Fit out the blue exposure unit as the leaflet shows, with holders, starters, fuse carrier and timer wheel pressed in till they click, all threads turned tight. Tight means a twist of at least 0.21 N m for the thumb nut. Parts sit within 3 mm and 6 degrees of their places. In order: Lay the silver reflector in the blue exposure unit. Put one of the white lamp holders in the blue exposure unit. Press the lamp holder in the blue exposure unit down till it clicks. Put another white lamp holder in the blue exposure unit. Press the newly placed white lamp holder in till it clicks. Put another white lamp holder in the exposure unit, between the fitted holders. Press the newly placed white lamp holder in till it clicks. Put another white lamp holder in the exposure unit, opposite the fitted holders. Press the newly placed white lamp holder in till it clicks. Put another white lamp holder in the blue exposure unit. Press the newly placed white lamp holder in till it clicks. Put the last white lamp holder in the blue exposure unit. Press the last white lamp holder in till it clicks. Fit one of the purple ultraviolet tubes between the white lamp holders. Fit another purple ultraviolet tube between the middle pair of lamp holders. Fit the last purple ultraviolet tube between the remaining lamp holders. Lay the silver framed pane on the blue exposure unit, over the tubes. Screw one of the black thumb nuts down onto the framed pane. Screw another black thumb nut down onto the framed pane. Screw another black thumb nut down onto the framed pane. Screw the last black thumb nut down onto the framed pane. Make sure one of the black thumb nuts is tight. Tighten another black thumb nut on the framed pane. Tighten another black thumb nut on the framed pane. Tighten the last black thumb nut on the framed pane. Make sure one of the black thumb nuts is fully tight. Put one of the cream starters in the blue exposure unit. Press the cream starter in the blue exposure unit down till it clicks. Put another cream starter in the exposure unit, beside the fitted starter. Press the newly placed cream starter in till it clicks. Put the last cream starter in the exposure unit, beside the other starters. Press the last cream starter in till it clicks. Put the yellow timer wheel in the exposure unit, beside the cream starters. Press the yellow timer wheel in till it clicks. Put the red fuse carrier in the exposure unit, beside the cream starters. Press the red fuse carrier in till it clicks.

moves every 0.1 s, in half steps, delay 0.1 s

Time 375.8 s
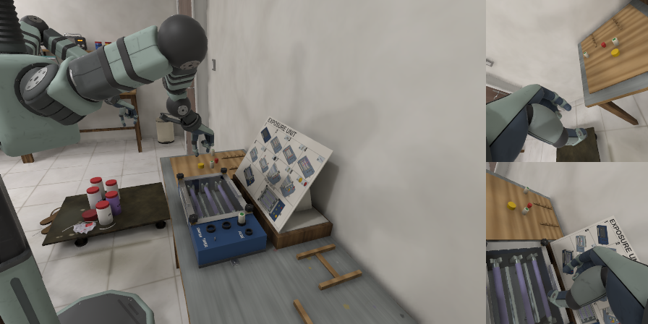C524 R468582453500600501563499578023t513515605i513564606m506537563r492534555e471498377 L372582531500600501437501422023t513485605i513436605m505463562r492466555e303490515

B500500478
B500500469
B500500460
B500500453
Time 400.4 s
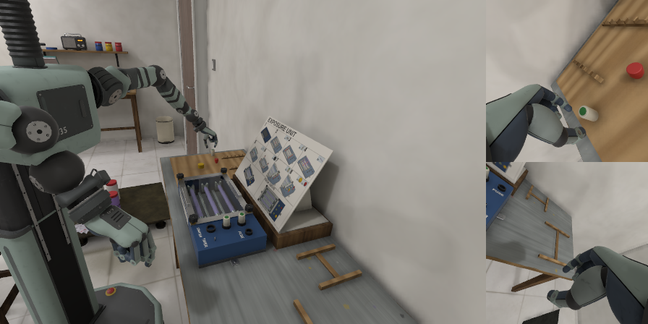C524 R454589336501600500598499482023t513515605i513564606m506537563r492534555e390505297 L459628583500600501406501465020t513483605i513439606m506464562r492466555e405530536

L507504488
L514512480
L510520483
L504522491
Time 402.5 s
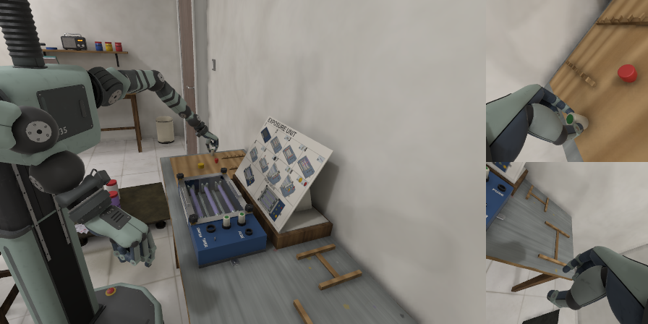C524 R454589336501600500598499482023t513515605i513564606m506537563r492534555e390505297 L462633580500600501406500465008t513477604i513449605m506464560r492466554e402535537

L497466497m500500497r500500498
L498456499t502486496r500500498
L498466499
L498486499500498500500m500500497r500500498
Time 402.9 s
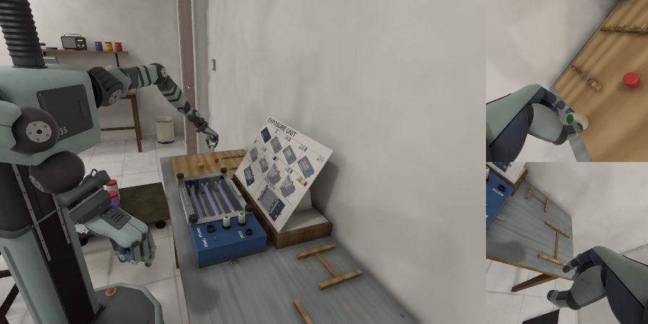C524 R454589336501600500598499482023t513515605i513564606m506537563r492534555e390505297 L462626580500600501406501465008t512476604i513449605m506464557r492466551e406528535

hold
Li502513496r500500498
L498498492
L499490453500502500500m500499499r500499498
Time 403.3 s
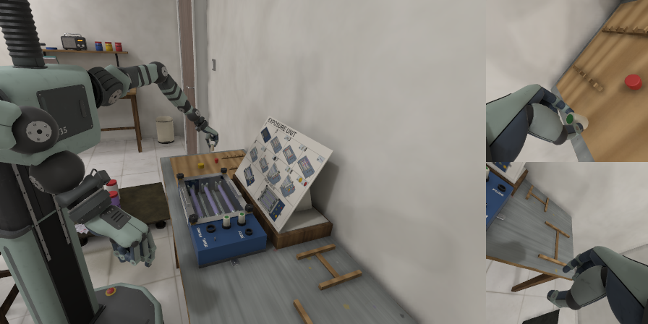C524 R454589336501600500598499482023t513515605i513564606m506537563r492534555e390505297 L462626580500600501407501464008t513476604i513448605m506463554r492466549e407527535

L502484413500504500500e521444485
L503480399502506500500
L502480395500506500500
L504482394498504500500m500500499r500499499
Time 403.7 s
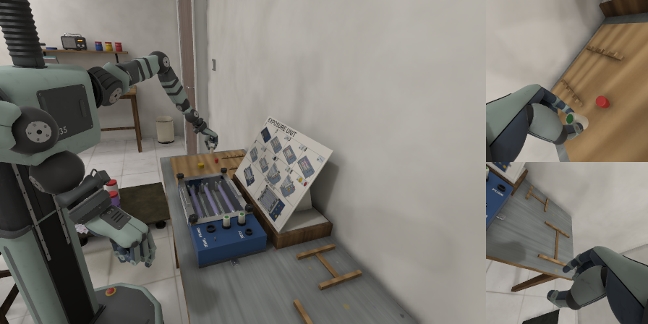C524 R454589336501600500598499482023t513515605i513564606m506537563r492534555e390505297 L463623561500600502406501467008t513476604i513448605m506462553r492465547e411516532

L505482396498504500500
L505482396500506500500e510466481
L503482399500506500500
L505482396498506500500
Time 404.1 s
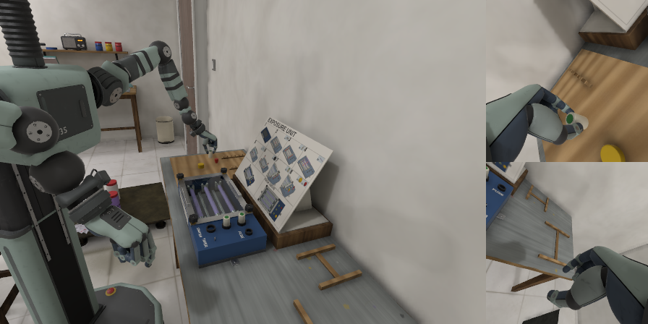C524 R454589336501600500598499482023t513515605i513564606m506537563r492534555e390505297 L465619539501600501404501471008t513476604i513448605m506463552r492464547e415507527

L505482396
L503482399500504500500
L503482397500506500500e520488481
L505484396499506502500e526492478
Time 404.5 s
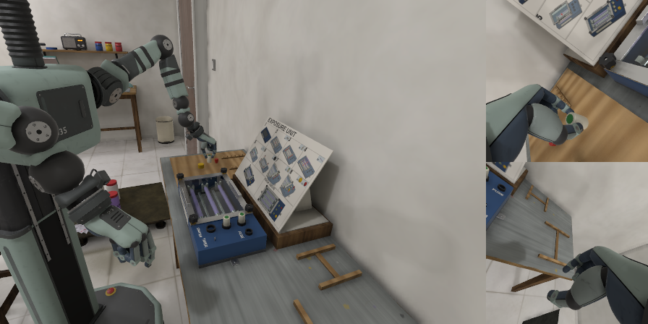C524 R454589336501600500598499482023t513515605i513564606m506537563r492534555e390505297 L466615516500600501403501474008t513476604i513448605m506463552r492464547e419502522

L505486398499504502500
L507488396500504500500
L507490398500504500500
L510492399498504500500
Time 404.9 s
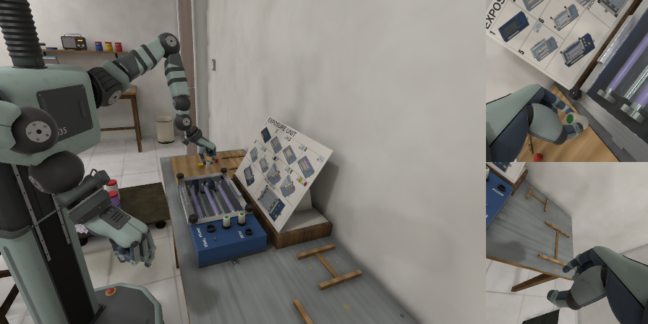C524 R454589336501600500598499482023t513515605i513564606m506537563r492534555e390505297 L468613493500600501403500477008t513476604i513448605m506463552r492464547e427500515

L513494396498506500500
L513496396500506500500
L513498396500504500500e558500378
L513498396500504500500e542504381
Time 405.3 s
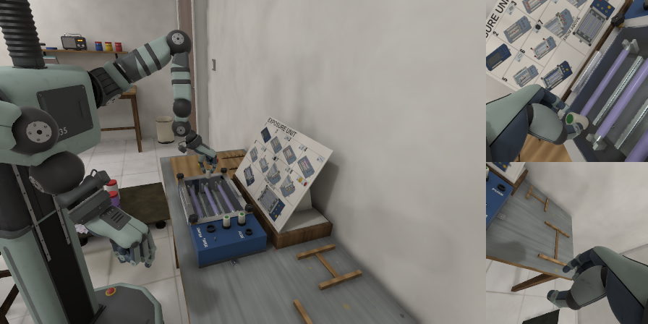C524 R454589336501600500598499482023t513515605i513564606m506537563r492534555e390505297 L471612470500600500402500482008t513476604i513448605m506463552r492464547e442498493

L513498398498504500500
L513500396498504500500
L513500398500504500500
L514498400500504500500
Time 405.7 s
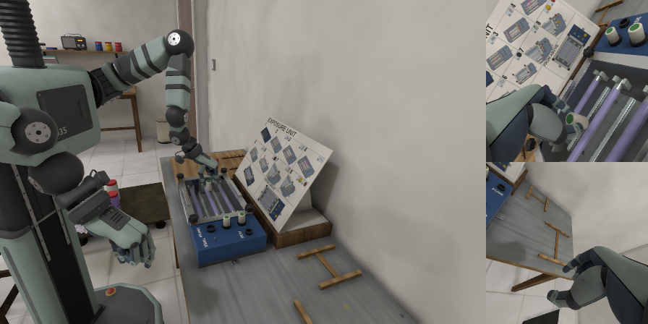C524 R454589336501600500598499482023t513515605i513564606m506537563r492534555e390505297 L474612446499600499401499485008t513476604i513448605m506463552r492464547e449499467

L513498398500504500500
L514498400500504500500
L513500398498506500500
L514500400498506499500
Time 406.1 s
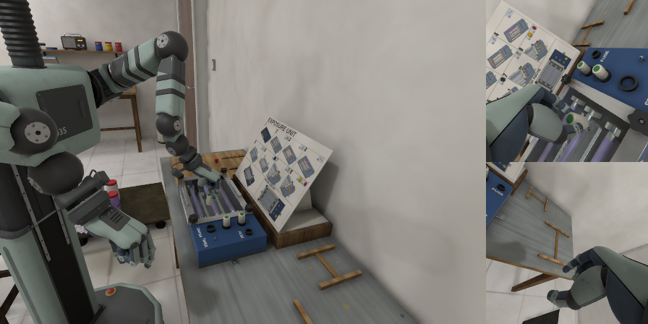C524 R454589336501600500598499482023t513515605i513564606m506537563r492534555e390505297 L478611423499600499401499489008t513476604i513448605m506463552r492464547e448501449

L515502404500504498500
L511510422500504500500
L507516441
L503512470
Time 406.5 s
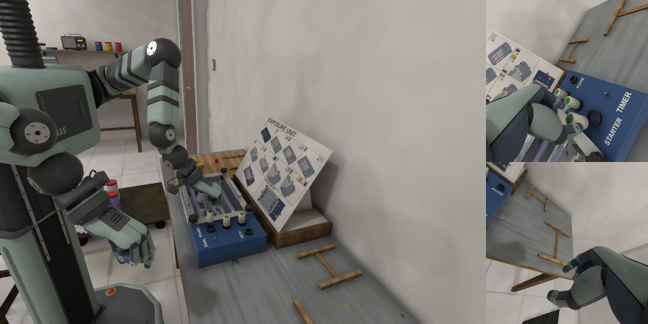C524 R454589336501600500598499482023t513515605i513564606m506537563r492534555e390505297 L481613403499600499400499492008t513476604i513448605m506463552r492464547e445506435

hold
hold
L499498502
hold
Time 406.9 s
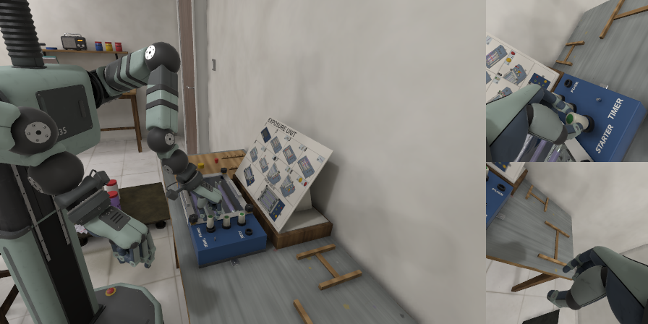C524 R454589336501600500598499482023t513515605i513564606m506537563r492534555e390505297 L481614401499600499400499492008t513476604i513448605m506463552r492464547e445509433

L499500502t502484495i503516494
L499504504500500498500t502481494i503518492
L499506504i503519492
L499508504500500498500t502480493
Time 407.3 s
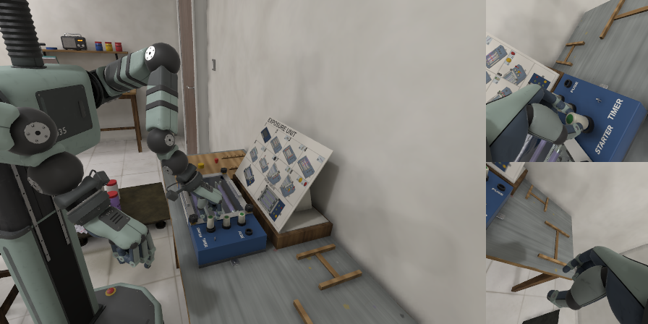C524 R454589336501600500598499482023t513515605i513564606m506537563r492534555e390505297 L481615401500600499400500492008t513476604i513449605m506463552r492464547e445509432

L499508502
L497508503
L499508502
hold
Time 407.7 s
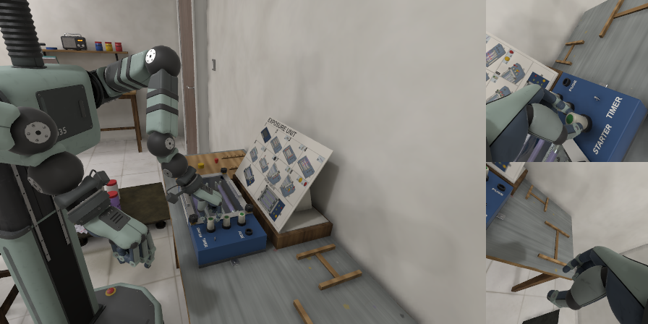C524 R454589336501600500598499482023t513515605i513564606m506537563r492534555e390505297 L481617401500600499400500492008t513476604i513449605m506463552r492464547e445511432

hold
hold
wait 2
L499498504
hold
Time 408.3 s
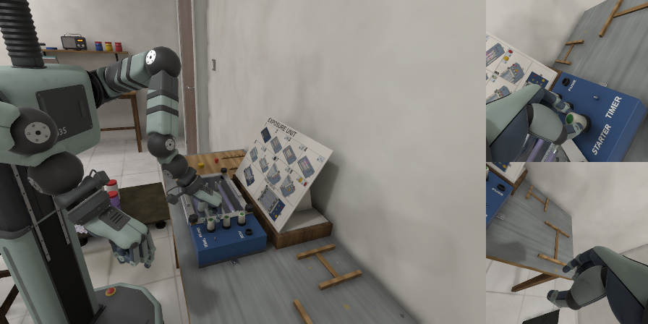C524 R454589336501600500598499482023t513515605i513564606m506537563r492534555e390505297 L481618401500600499400500492008t513476604i513449605m506463552r492464547e445511431

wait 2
Lt501490497i502510497
Lt500501500i500501500
Li500499500
hold
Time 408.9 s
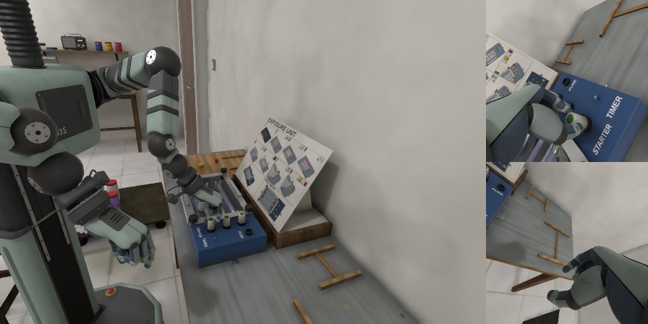C524 R454589336501600500598499482023t513515605i513564606m506537563r492534555e390505297 L482617401500600499400500492009t512477604i513448605m506463552r492464547e446511432

Lt501500500i500499500
Lt500501500
Lt500503500i500497500
Lt500504499i500496499
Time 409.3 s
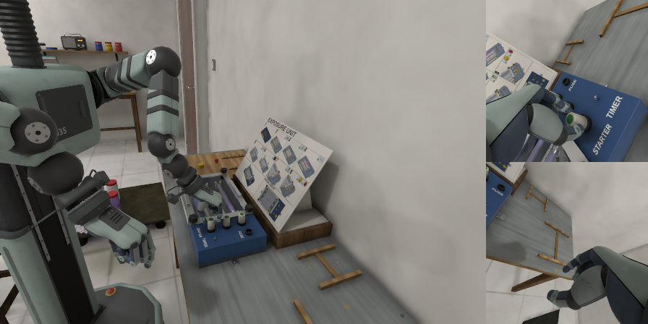C524 R454589336501600500598499482023t513515605i513564606m506537563r492534555e390505297 L482617401500600499400500492012t513479604i513447606m506463552r492464547e446511432

Lt500502500m500500501r500500501
Lt500499500i500497500m500501505r500501504
L497494503m500502506r500501505
L497486503m500501506r500500505
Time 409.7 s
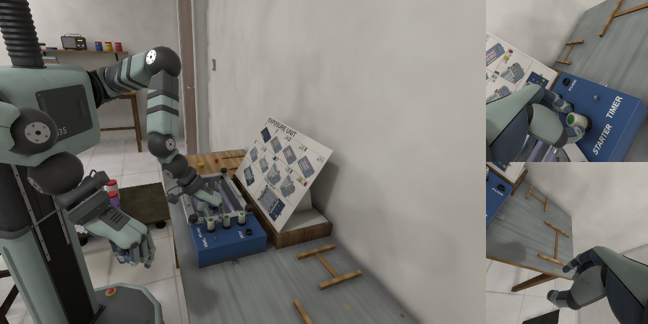C524 R454589336501600500598499482023t513515605i513564606m506537563r492534555e390505297 L482617401500600499400500492016t513481604i513443605m506463554r492465548e446511432

L497480503m499500505r500501505
L497478503501500498500m499499504r500501504
L486482503e499492504
L469490501502500500500e507504511
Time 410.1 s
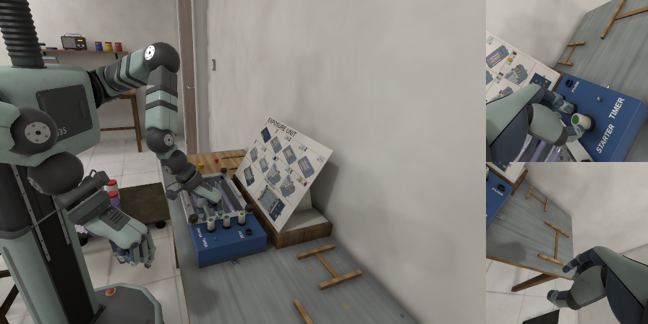C524 R454589336501600500598499482023t513515605i513564606m506537563r492534555e390505297 L481614401501600499400501492014t513480604i513442605m505464561r492466554e445508432

L469498501e508510508
L482506502e504510499
L494510501e503512497
L499514502
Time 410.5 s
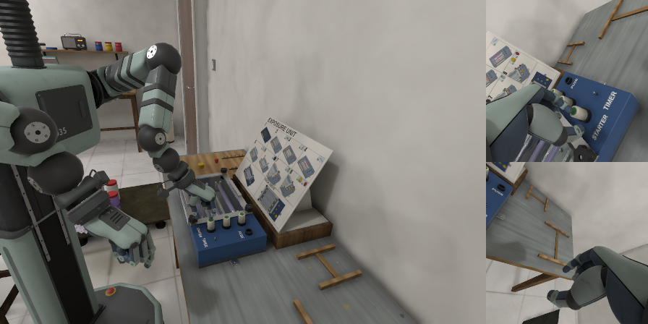C524 R454589336501600500598499482023t513515605i513564606m506537563r492534555e390505297 L476613401501600500400501492015t513480604i513442605m505463562r492466555e446509433

L499518502
L497522503
L495522503i499497501
L494524501
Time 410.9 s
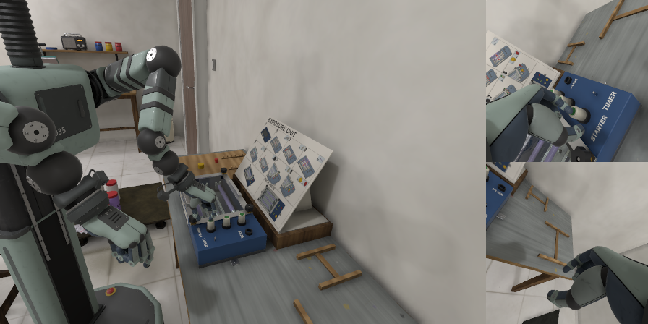C524 R453589336501600500598499482023t513515605i513564606m506537563r492534555e390505297 L477614401503600500400503492013t513480604i513444604m505463562r492466555e446511433

Li499495502
Li499493502
hold
Li499491503
hold
L495518503t500505501i499485503
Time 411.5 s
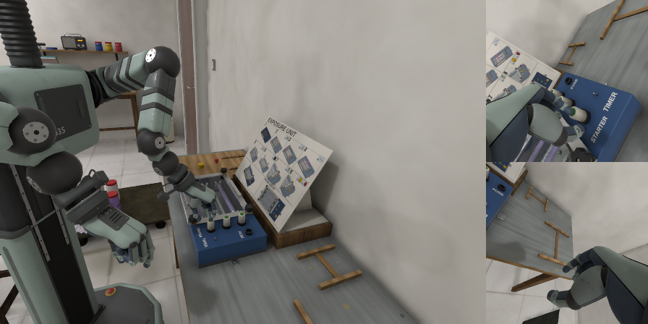C524 R453589336501600500598499482023t513515605i513564606m506537563r492534555e390505297 L477615401504600500400504492013t513480604i513446604m505463562r492466555e446511432

L497510503t500508501i500479502
L501498504t500507500i500478501
L505484503i500477500
L503472520500502502500i500491499
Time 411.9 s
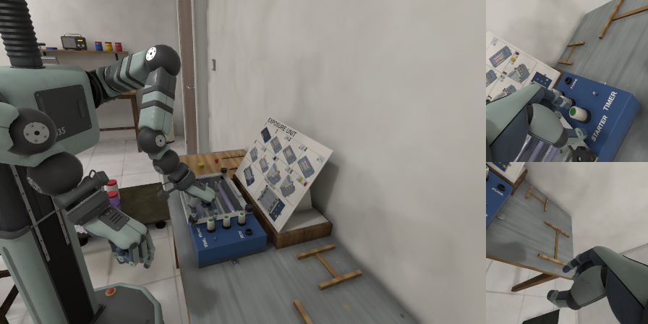C524 R454589336501600500598499482023t513515605i513564606m506537563r492534555e390505297 L477614401502600500400502492028t513486605i513428606m505463562r492466555e446510433

L497468548i500506499
L493476576500504500500i500511500
L494488598500504500500
L499496609500504500500
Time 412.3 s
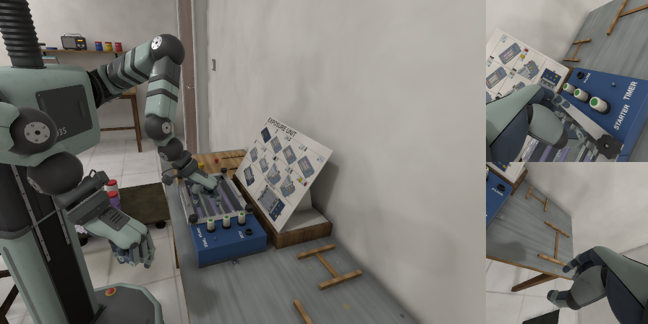C524 R454589336501600500598499482023t513515605i513564606m506537563r492534555e390505297 L477608413502600500400502494028t513487604i513431605m505463562r492466555e447503441

L501500609498506500500
L499500611500506500500
L497498610500504500500e498494617
L497498610500504500500
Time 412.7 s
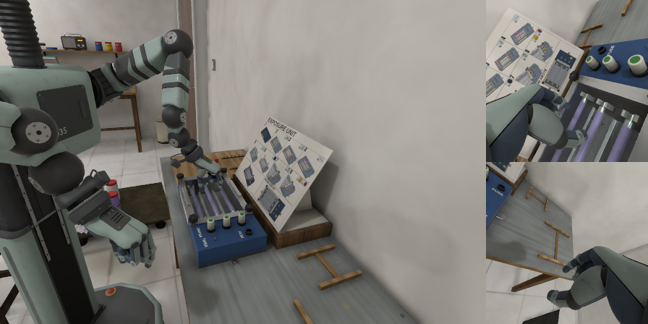C524 R454589336501600500598499482023t513515605i513564606m506537563r492534555e390505297 L477608437502600500400502498026t513487604i513433606m505463562r492466555e449499462

L495500610500506500500
L495500612500506500500
L493504610500504500500
L488508607500506502500
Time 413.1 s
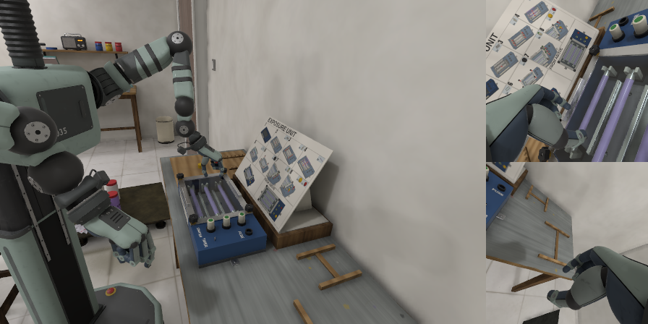C524 R454589336501600500598499482023t513515605i513564606m506537563r492534555e389505297 L477608462502600501400502501026t513487604i513433606m505463562r492466555e443499492

L482512607500506500500
L475516604500506500500
L468522600500506500500
L465524598502506500500
